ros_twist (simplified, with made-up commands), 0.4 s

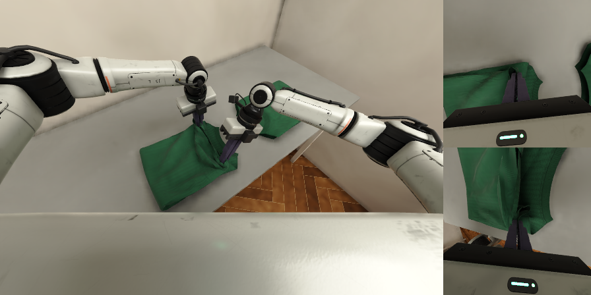R 394 -10 864, -27 39 -88, 36 -81 -47, 4. L 567 98 865, 18 9 -98, 51 -86 2, 3. Base. Head 0 58. Camera 139 0 1350, 53 0 -85, 0 -100 0

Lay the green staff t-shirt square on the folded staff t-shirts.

right_twist: {linear: {x: 0.009, y: -0.021, z: -0.017}, angular: {x: 0.12, y: 0.09, z: 0.00}}
right_gripper: {position: 0.001}
left_twist: {linear: {x: 0.017, y: -0.017, z: -0.014}, angular: {x: 0.09, y: 0.05, z: 0.01}}
left_gripper: {position: 0.001}
cmd_vel: {linear: {x: 0.000, y: 0.000}, angular: {z: 0.000}}
head: {pan: 0.00, tilt: 0.00}
